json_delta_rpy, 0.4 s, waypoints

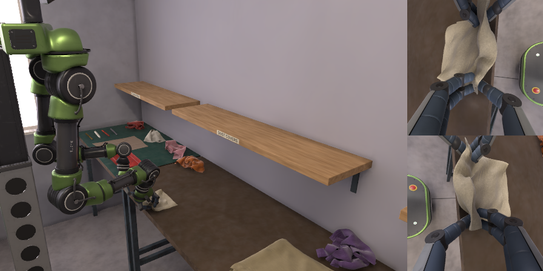R 388 -73 814, 44 34 -83, 89 -1 46, 4, tips 0 -10 143, 12 11 145, -12 11 145. L 389 52 815, 44 -34 -83, -88 0 -47, 0, tips 0 7 145, 12 -9 147, -12 -7 146. Base. Camera -125 -1279 1607, 52 78 -33, 83 -56 0

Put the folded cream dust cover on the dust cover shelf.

{"right": {"position": {"x": -11.6, "y": 0.6, "z": 16.0}, "rotation": {"roll": 0.1, "pitch": -13.8, "yaw": -0.1}, "grip": 0.00, "thumb": {"thumb_x": 0.0, "thumb_y": 2.2, "thumb_z": -0.9}, "index": {"index_x": 0.0, "index_y": -3.0, "index_z": -1.0}, "middle": {"middle_x": 0.0, "middle_y": -3.1, "middle_z": -0.9}}, "left": {"position": {"x": -11.1, "y": -2.2, "z": 16.0}, "rotation": {"roll": -0.2, "pitch": -13.9, "yaw": 0.0}, "thumb": {"thumb_x": 0.0, "thumb_y": -13.2, "thumb_z": -6.4}, "index": {"index_x": 0.0, "index_y": 12.0, "index_z": -4.9}, "middle": {"middle_x": 0.0, "middle_y": 10.2, "middle_z": -4.2}}, "base": {"forward": 0.3, "left": 0.0, "turn_left": 0.0}}
